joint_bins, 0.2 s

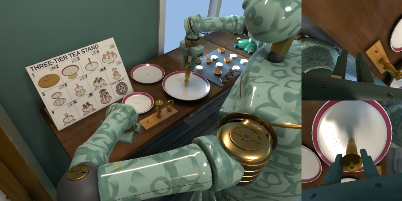R joints 84 65 -72 119 127 -120 -159, 426 -304 163, 0 0 -100, -95 31 0, 35. L joints 99 52 -110 120 96 -57 104, 442 142 86, 14 -39 -91, 31 -85 42, 18. Torso joints 294. Base. Camera 87 555 752, 41 -62 -67, -84 -55 0

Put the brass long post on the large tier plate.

125 126 128 128 124 131 128 58 128 128 128 128 128 128 128 42 128 128 128 128
